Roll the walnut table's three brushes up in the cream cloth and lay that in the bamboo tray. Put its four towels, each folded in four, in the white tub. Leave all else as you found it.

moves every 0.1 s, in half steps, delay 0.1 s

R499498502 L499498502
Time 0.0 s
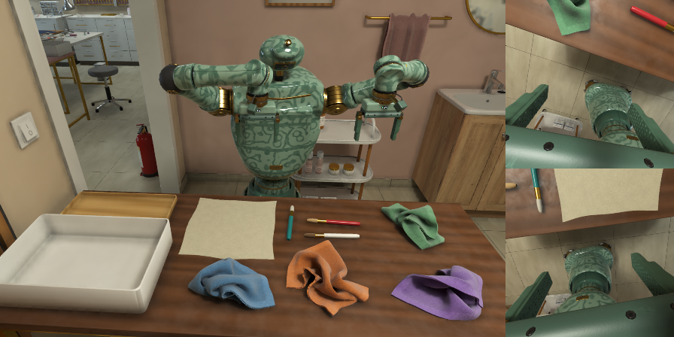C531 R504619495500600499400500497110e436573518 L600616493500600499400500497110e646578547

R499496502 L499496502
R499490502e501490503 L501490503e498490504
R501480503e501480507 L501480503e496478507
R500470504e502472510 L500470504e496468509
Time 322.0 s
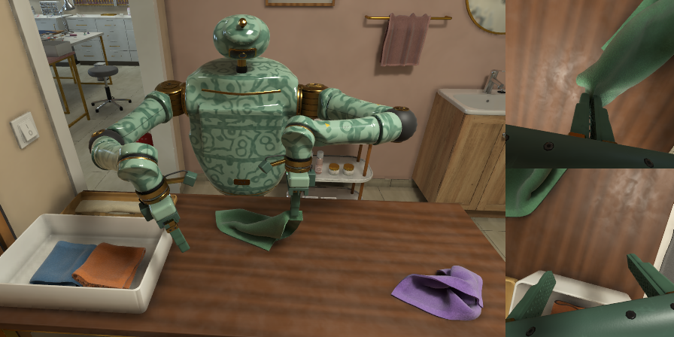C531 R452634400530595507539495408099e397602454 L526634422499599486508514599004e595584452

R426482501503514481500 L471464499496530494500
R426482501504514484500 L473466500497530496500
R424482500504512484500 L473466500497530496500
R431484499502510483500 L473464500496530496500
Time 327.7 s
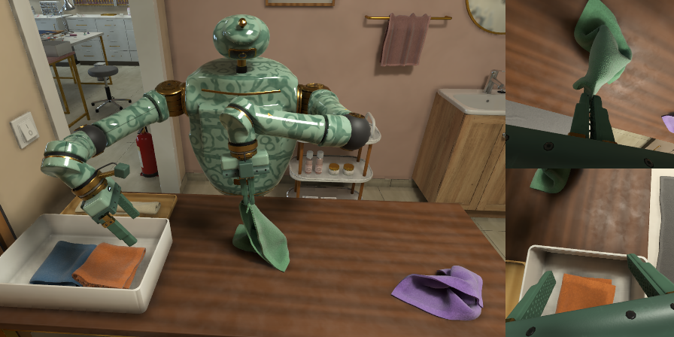C531 R430629399547588505525492403099e383602463 L495625416510598486599491508004e558586439

L460536505508512493500e450530498
L460536505507512495500
L461538503506510496500
L461542503506510496500
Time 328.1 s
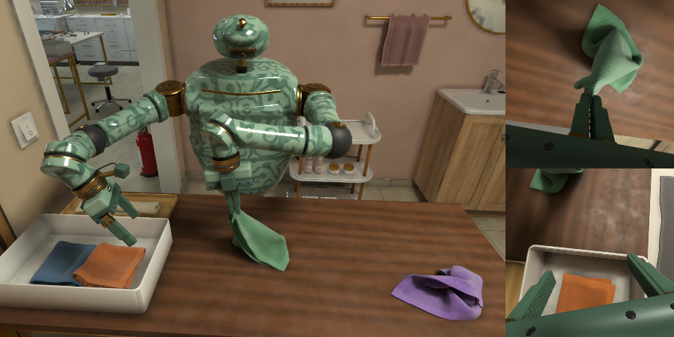C531 R430629399547588505525492403099e383602463 L487633417513599491599487499004e548592438

L460544505508510497500
L460542505508510497500
L462542504506508496500
L466544506504508497500
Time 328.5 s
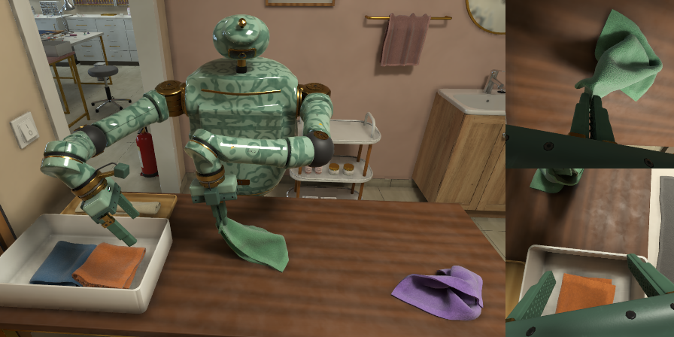C531 R430629399547588505525492403099e383602463 L478642417515599496598484492004e537599440

L467546504504508497500
L470542503505506498500
L480524504503504499500
L494508504
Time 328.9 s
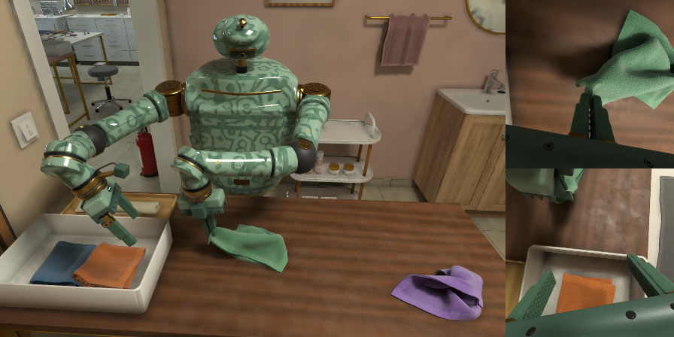C531 R430629399547588505525492403099e383602463 L471652418517598500598483487004e529605443

hold
hold
L500498500
L497502501
